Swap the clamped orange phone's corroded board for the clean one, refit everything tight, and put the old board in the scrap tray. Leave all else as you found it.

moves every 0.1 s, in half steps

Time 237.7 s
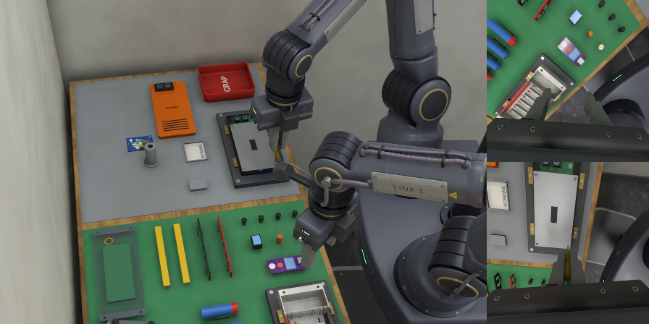C548 R529746482500600500596500528007e580655532 L544739414500600500564500577053e611655382

R506506501499628498500
R504506499500620500500
R504506499500578500500
R503506501500532500500e495502503
hold
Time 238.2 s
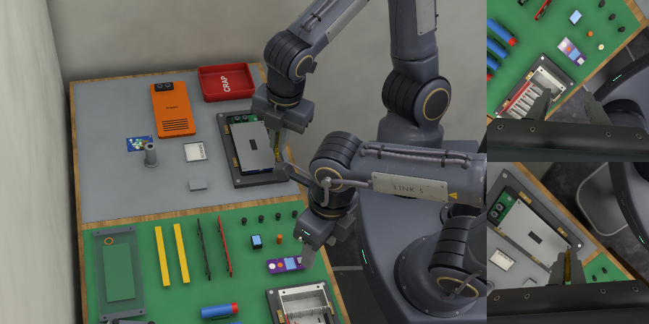C548 R529746482500600500587500451007e581654530 L544739414500600500564500577053e611655382

hold
hold
hold
R503500501
R503494501500494500500
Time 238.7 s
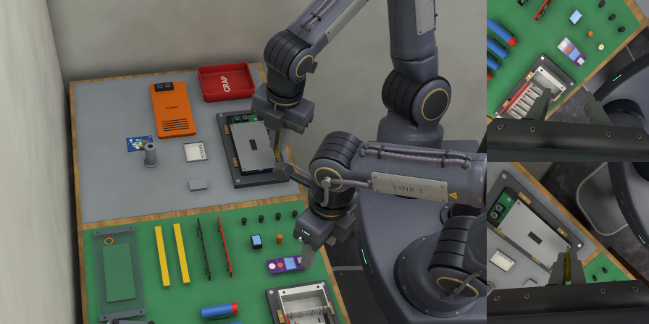C548 R530746482500600500587500451007e581654531 L544739414500600500564500577053e611655382

R500494500500452500500
R500494500500406500500
R500498500500380500500
R500498500499376498500
R500500500499374498500
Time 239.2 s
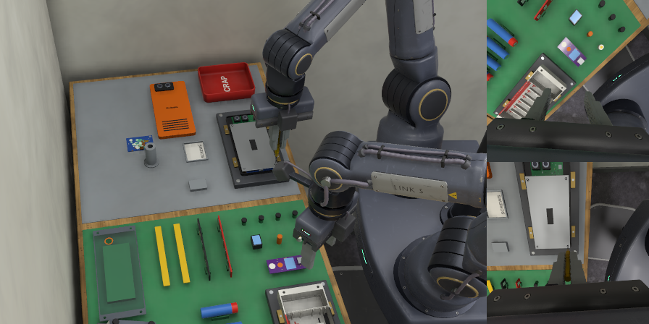C548 R529746482500600500593499537007e580655532 L544739414500600500564500577053e611655382

R500500500500376500500
R500500500500376500500
R502498499500378500500
R502498499500376500500
R502500499500372500500
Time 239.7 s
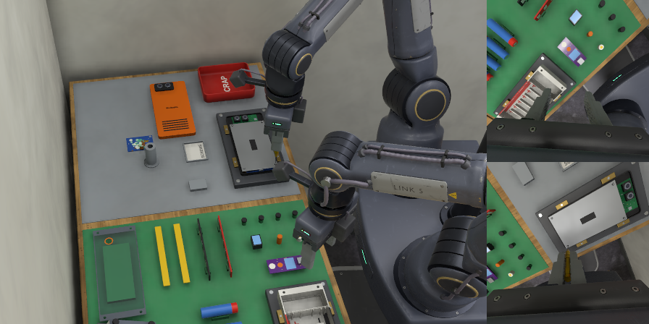C548 R529746482500600500507500600007e578656534 L544739414500600500564500577053e611655382

R502500499500374500500
R502498499500376500500
R504498499500376500500
R504500499500374500500
R504500499500376500500
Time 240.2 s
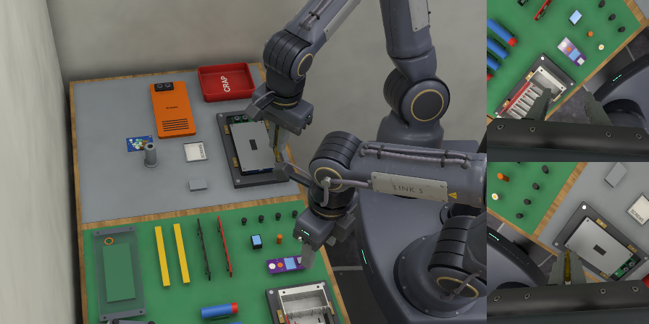C548 R529746482500600500419500559007e577657536 L544739414500600500564500577053e611655382

R503498501500376500500e488510515
R503498501500376500500
R503500501500376500500
R504500499500372500500
R503498501500374500500
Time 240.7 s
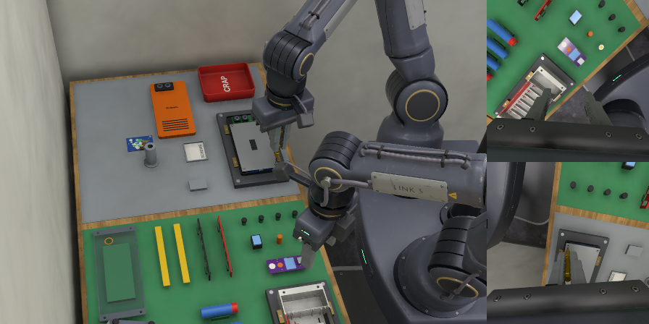C548 R529746482500600500418500443007e574659539 L544739414500600500564500577053e611655382

R504498502500374500500
R504498502500376500500
R504500502500376500500
R501500502500382500500
R501506502500424500500
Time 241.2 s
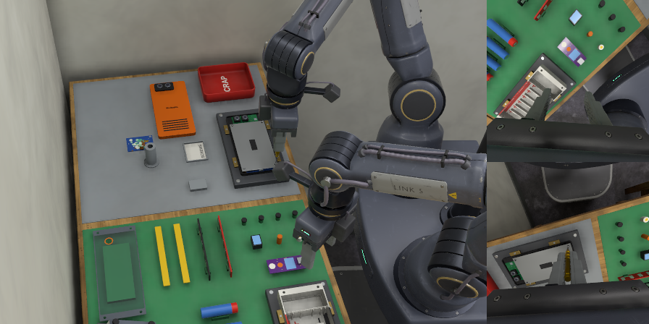C548 R530746482500600500510500400007e571662543 L544739414500600500564500577053e611655382

R503510501500480500500
R502508499500544500500
R502506499500596500500
R502506499498622501500
R502506499498626501500
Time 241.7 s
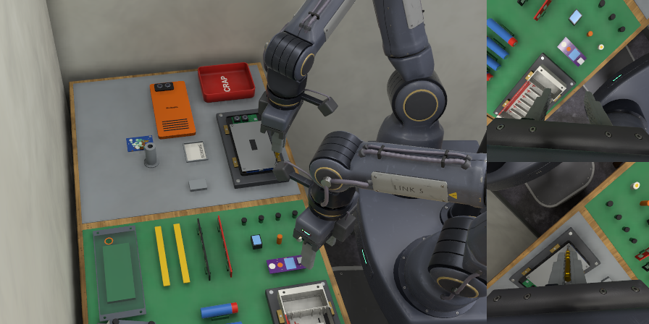C548 R530746482500600500451500413007e573660541 L544739414500600500564500577053e611655382

R500506500500628500500
R499506498500628500500
R500506500500626500500
R498506501500630500500e502496492
R498506501500630500500
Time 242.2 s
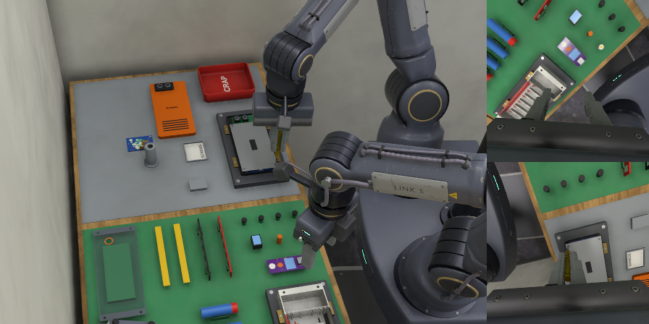C548 R529746481500600500400500506007e575658538 L544739414500600500564500577053e611655382

R498506501500626500500
R499506503501628502500
R499506503501630502500
R501506504500628500500
R501506504500630500500
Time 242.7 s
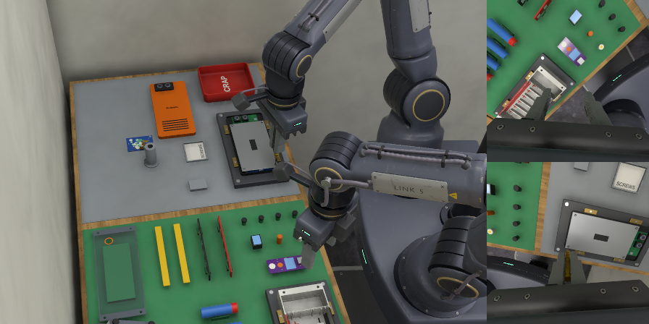C548 R529746482500600500462500592007e577657535 L544739414500600500564500577053e611655382

R501506504500628500500
R502506503500628500500
R502506503500630500500
R502506503502630499500
R504506502502628499500
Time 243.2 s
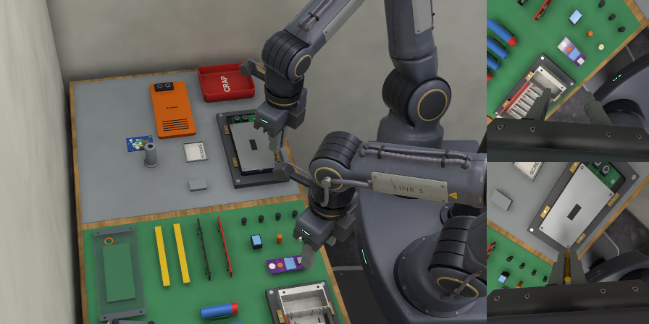C548 R529746482500600500567500574007e579656533 L544739414500600500564500577053e611655382

R504506502500626500500
R504506502500628500500
R506506501500628500500
R506506501500628500500
R506506501500620500500
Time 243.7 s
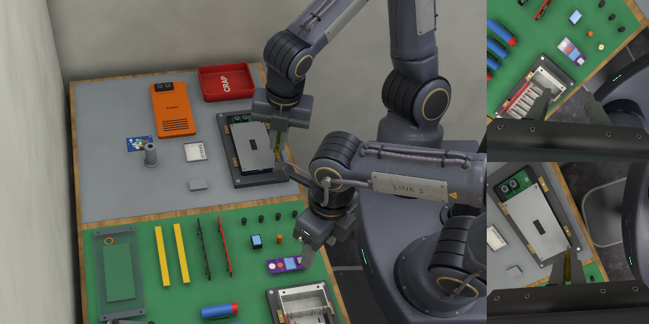C548 R529747482500600500596500472007e581654531 L544739414500600500564500577053e611655382

R503506501500578500500
R503506501500530500500
R503506501499508498500
hold
hold
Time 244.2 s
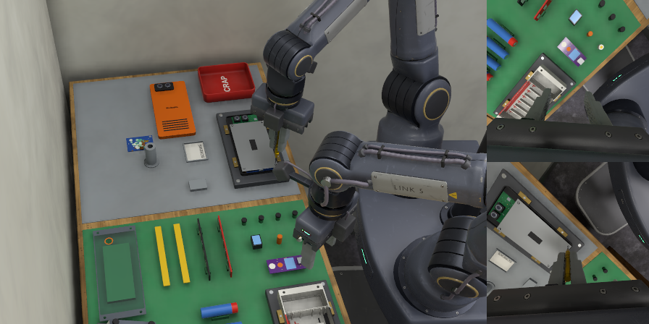C548 R529747482500600500587500451007e582654530 L544739414500600500564500577053e611655382

hold
hold
hold
hold
hold
R503500501
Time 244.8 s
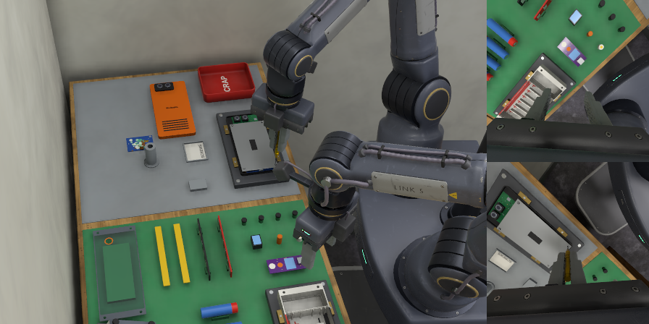C548 R529746482500600500587500451007e582654530 L544739414500600500564500577053e611655382

R503494501500494500500
R503494501500452500500
R500496500500406500500
R500498500500382500500
R500498500500376500500
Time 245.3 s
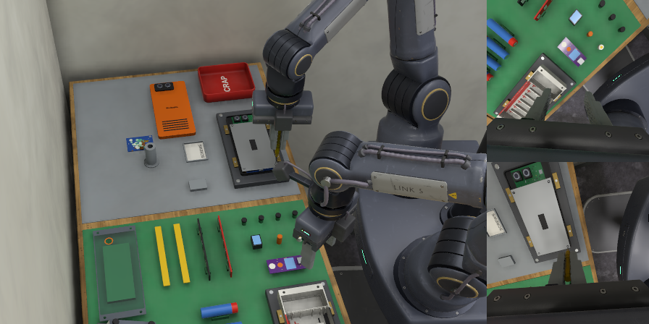C548 R529746482500600500599500515007e581654531 L544739414500600500564500577053e611655382

R500498500500372500500e490506514
R500498500500374500500
R500500500500374500500
R502500499500376500500
R502500499500376500500
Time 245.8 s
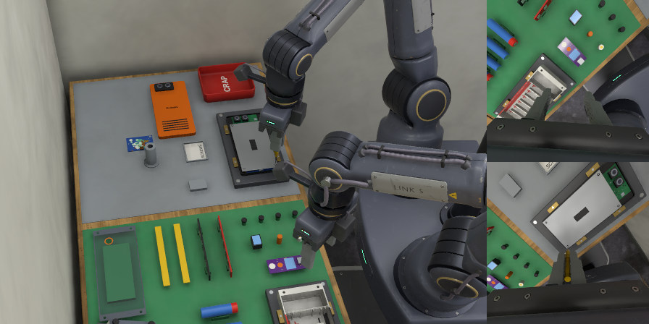C548 R529746482500600500540500592007e579656533 L544739414500600500564500577053e611655382

R502498499500374500500
R502498499500374500500
R502500499500376500500
R502500499500374500500
R504500499500376500500
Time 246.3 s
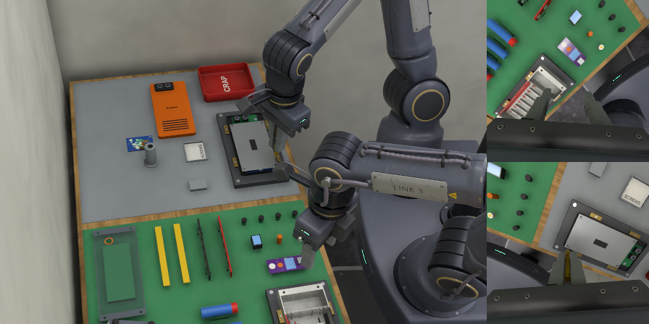C548 R529746482500600500426500568007e577657535 L544739414500600500564500577053e611655382

R504498499500374500500
R504498499500376500500
R503498501500376500500
R503500501500378500500e488508515
R503500501500376500500
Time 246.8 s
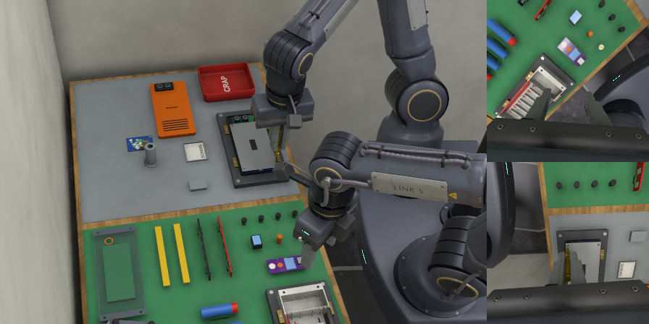C548 R529746482500600500407500464007e575658538 L544739414500600500564500577053e611655382

R504500502500374500500
R504498502500376500500
R504498502500376500500
R503498501498376501500
R503500501498384501500
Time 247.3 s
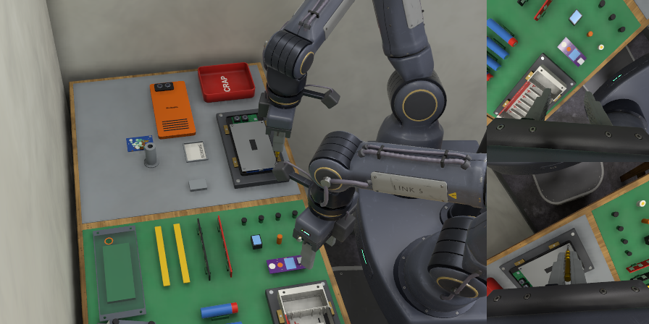C548 R530746482500600500492500400007e573661542 L544739414500600500564500577053e611655382

R501506502500428500500
R501510502500480500500
R502508499500544500500
R502506499500596500500
R502506499500620500500
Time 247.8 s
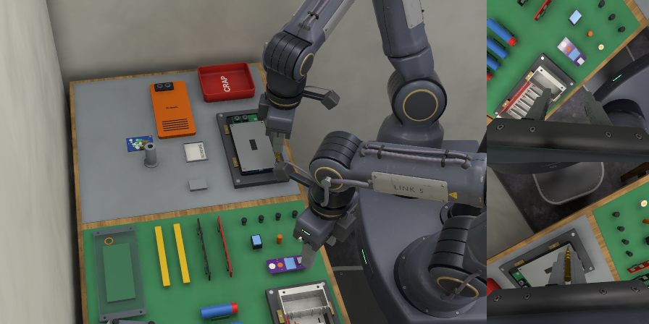C548 R530747482500600500471500404007e572661541 L544739414500600500564500577053e611655382

R502506499500628500500
R500506500500628500500
R500506500500626500500
R500506500500626500500
R500506500500628500500
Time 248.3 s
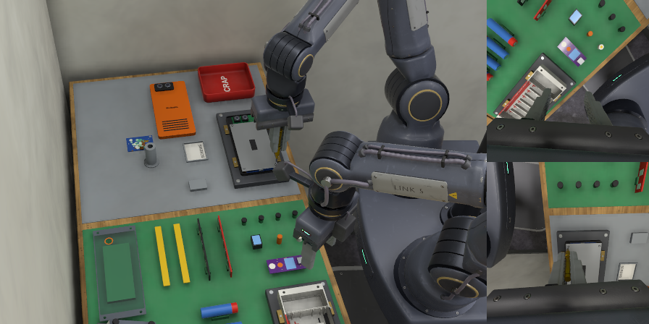C548 R529747482500600500401500483007e575658538 L544739414500600500564500577053e611655382

R498506501500628500500
R498506501500630500500
R499506503500630500500e500498493
R499506503500626500500
R501506504500626500500
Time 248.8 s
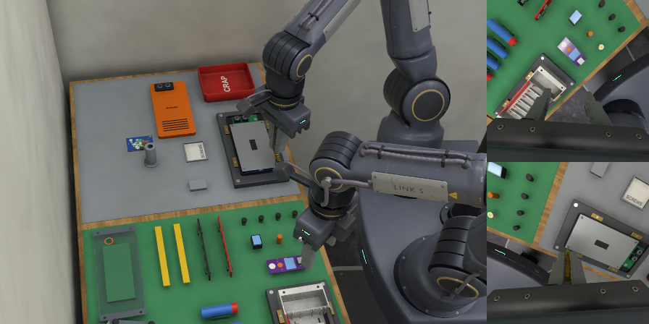C548 R529747482500600499442500581007e577657536 L544739414500600500564500577053e611655382

R501506504502626499500
R502506503502630499500
R502506503502630499500
R502506503501626502500
R502506503500628500500
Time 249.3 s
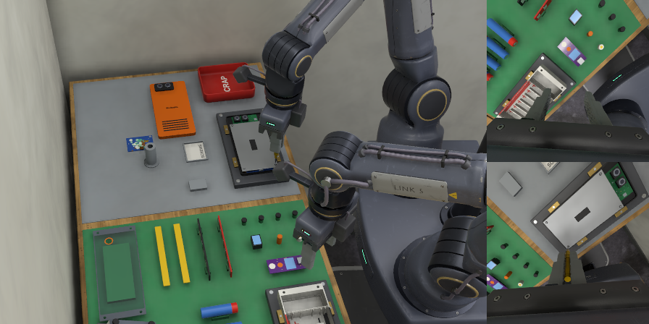C548 R529747482500600500548500587007e579656533 L544739414500600500564500577053e611655382

R505506504500628500500
R505506504500628500500
R504506502500628500500
R504506502500628500500
R504506502502628499500
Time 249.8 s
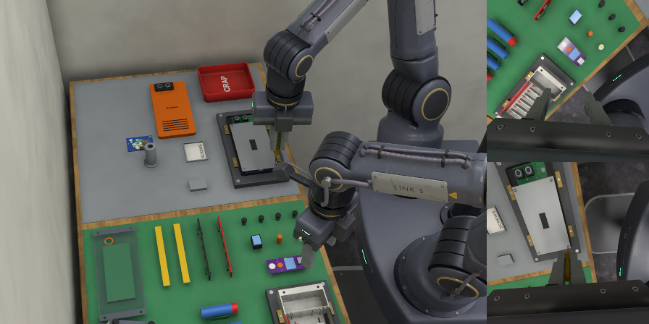C548 R529747482500600500600500495007e581654531 L544739414500600500564500577053e611655382

R504506502500622500500
R504506502500580500500
R503506501500534500500
hold
hold
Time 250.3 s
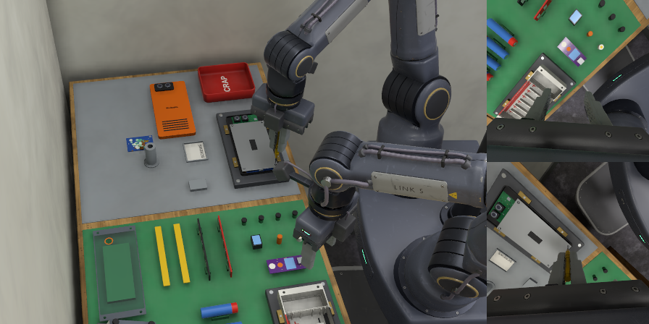C548 R529747482500600500587500451007e582654530 L544739414500600500564500577053e611655382

hold
hold
R503500501
R502492503499498498500
R502482506499482498500
R499476510500460500500
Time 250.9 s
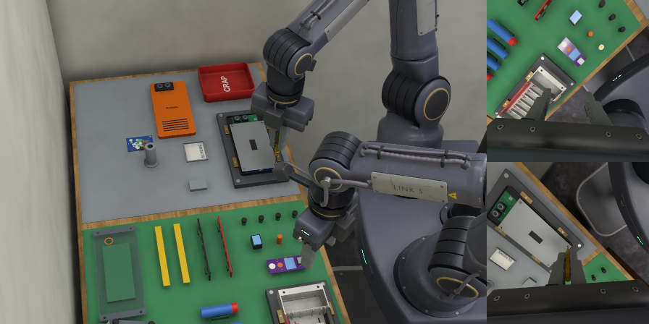C548 R529745483501600500590499456007e582654530 L544739414500600500564500577053e611655382

R497480514500428500500
R496486519500400500500
R496490522500388500500
R495494525500382500500
R494496523500386500500
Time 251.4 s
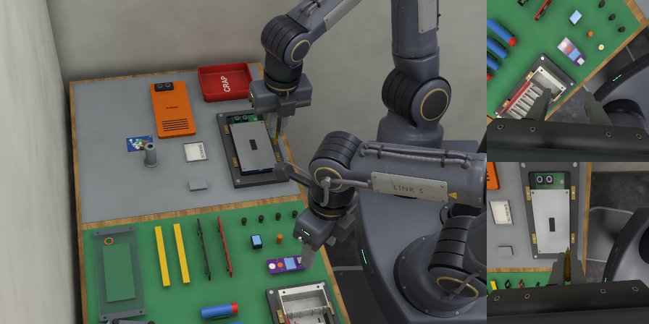C548 R528742487500600500596500529007e584654534 L544739414500600500564500577053e611655382

R494498523500386500500
R496500522500384500500
R494500523500382500500
R496500522500386500500
R495500525500384500500
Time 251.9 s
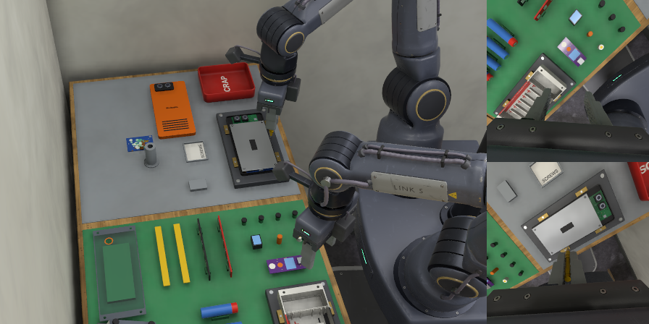C548 R526742494500600500515500599007e585655536 L544739414500600500564500577053e611655382

R497502524500384500500
R494502523500382500500
R496502522500384500500
R494502523500384500500
R496502522500386500500
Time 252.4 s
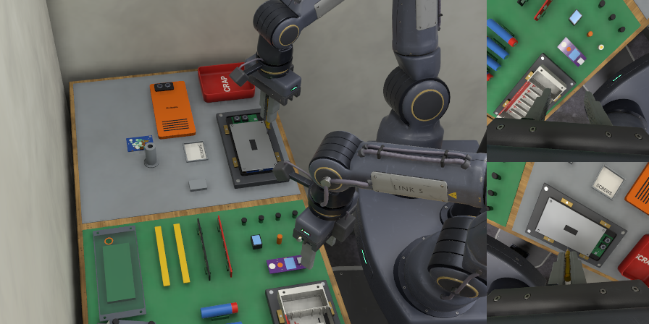C548 R524743500500600500422500563007e586655538 L544739414500600500564500577053e611655382

R496502522500384500500
R496502522500384500500
R494502523500384500500
R494502523500384500500
R496504522498384501500
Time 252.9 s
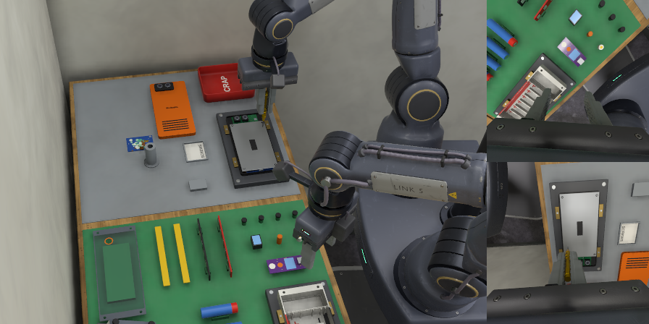C548 R523743506501600500406501466007e586656540 L544739414500600500564500577053e611655382

R497504524498382501500
R496504522501388502500
R496502519501404502500
R497502514500426500500
R500500507500458500500
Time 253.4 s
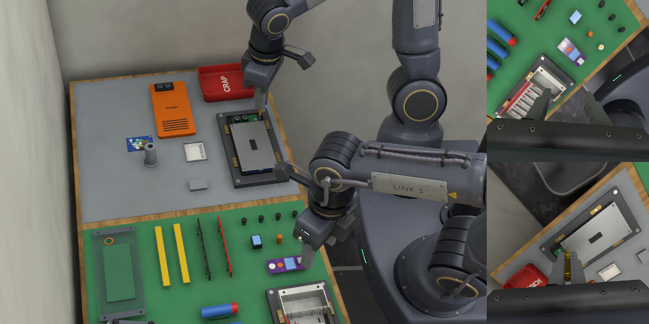C548 R521745511500600500468500405007e587656541 L544739414500600500564500577053e611655382

hold
hold
hold
R508500504
R514502510500500500500
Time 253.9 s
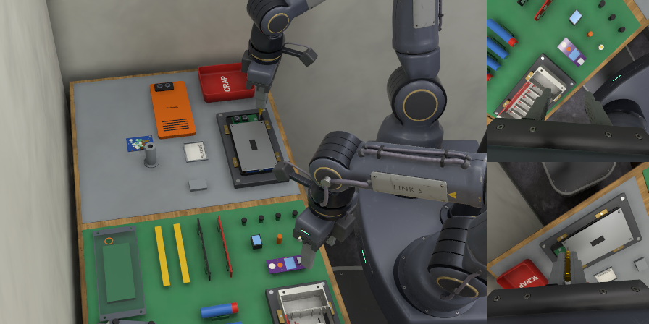C548 R522745512500600500475500403007e587656541 L544739414500600500564500577053e611655382

R513504508
R508506504
R504508502
R503510501500508500500
R502506499500550500500
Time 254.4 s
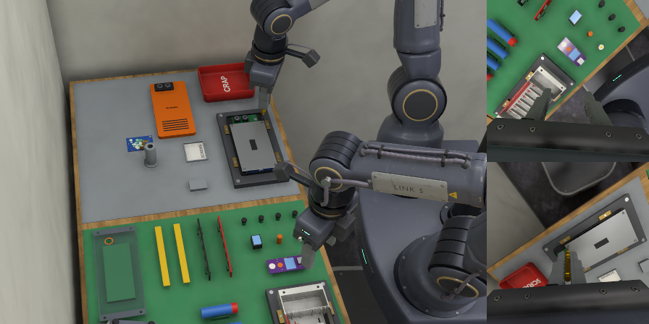C548 R523746512500600500470500405007e589656542 L544739414500600500564500577053e611655382

R502506499500594500500
R502506499500620500500
R502506499500626500500
R500506500500628500500
R500506500500626500500
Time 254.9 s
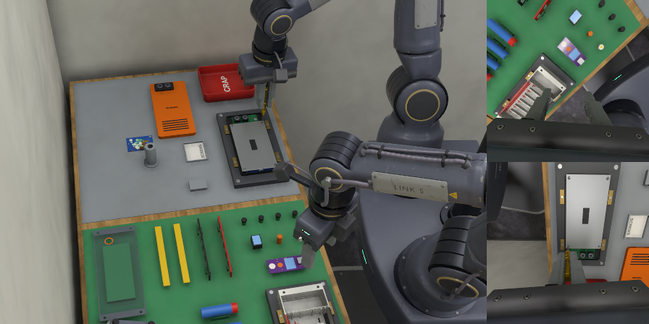C548 R523746512500600500402500479007e588656541 L544739414500600500564500577053e611655382

R500506500500626500500
R498506501500628500500
R498506501500626500500
R499506503500626500500
R499506503500628500500
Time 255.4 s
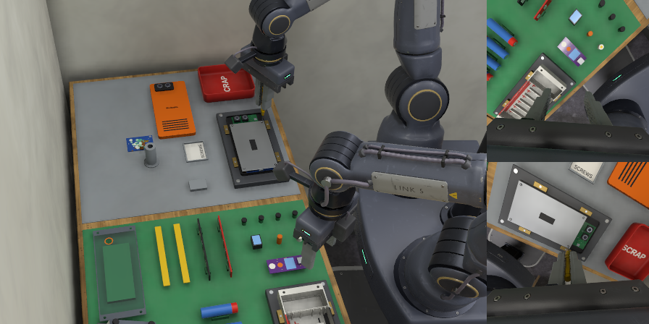C548 R522746512500600500438500579007e588656540 L544739414500600500564500577053e611655382

R499506503500626500500
R502506503500628500500
R502506503501628502500
R502506503503626501500
R502506503502626499500
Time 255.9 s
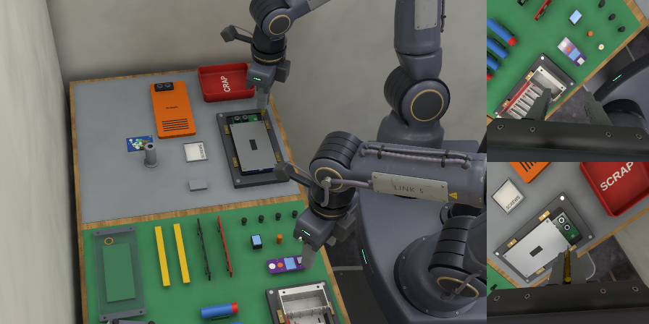C548 R522746512500600500544500590007e589655539 L544739414500600500564500577053e611655382

R502506503500626500500
R504506502500628500500
R504506502500626500500
R504506502500624500500
R504506502500624500500
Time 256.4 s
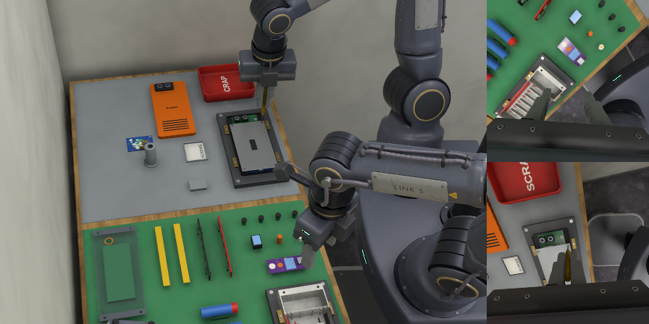C548 R523746513500600500600500499007e589655538 L544739414500600500564500577053e611655382

R504506502502628499500
R504506499502628499500
R504506499500620500500
R504506499500576500500
R503506501500530500500
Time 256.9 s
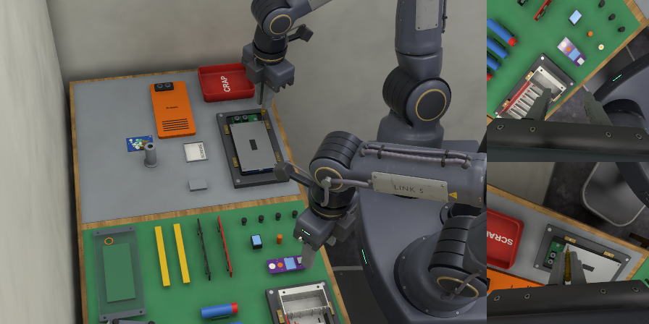C548 R523746513500600500562500421007e590655538 L544739414500600500564500577053e611655382

hold
hold
hold
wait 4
R503500501
R503494501499492498500
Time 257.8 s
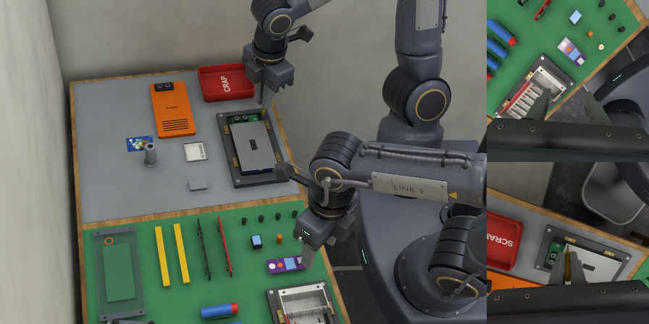C548 R523746513500600500561500421007e590655538 L544739414500600500564500577053e611655382

R503494501500450500500
R501496502500406500500
R501498502500382500500
R500498500500374500500
R500498500500372500500
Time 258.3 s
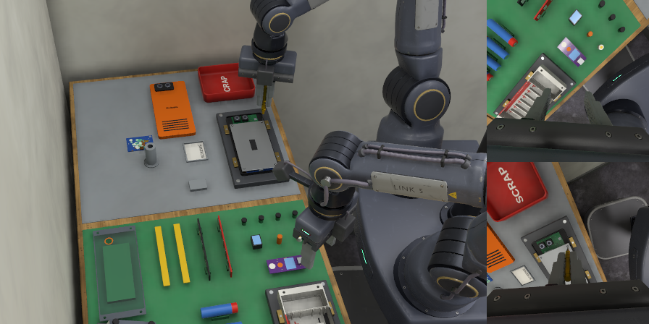C548 R523746513500600500600500499007e590655538 L544739414500600500564500577053e611655382

R500498500500374500500
R499498498500378500500
R499500498500376500500
R502500499500374500500
R502498499500376500500
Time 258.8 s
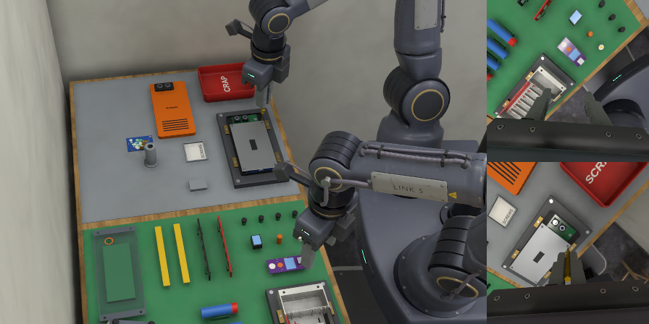C548 R522746513500600500545500589007e589655539 L544739414500600500564500577053e611655382

R502498499500376500500
R502500499500376500500
R502500499500374500500
R502498499500374500500
R503498498500376500500
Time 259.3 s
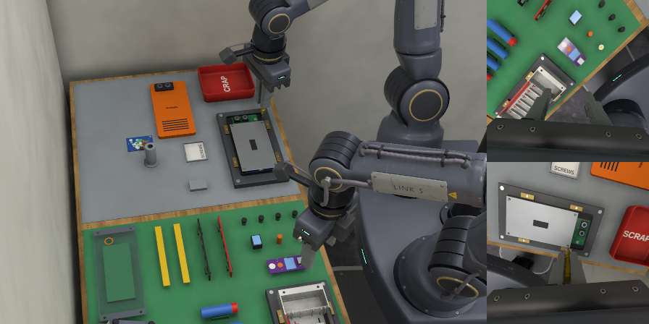C548 R522746512500600500440500580007e589655539 L544739414500600500564500577053e611655382

R503498498500372500500
R504498499500376500500
R503500501500374500500
R503500501500376500500
R503500501500374500500
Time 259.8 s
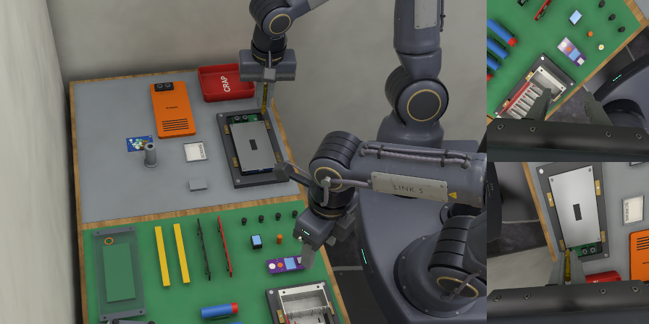C548 R523746512500600500402500481007e589656540 L544739414500600500564500577053e611655382

R504498499498374501500
R504498499498374501500
R503498501500374500500
R502500503500382500500
R503506501500426500500
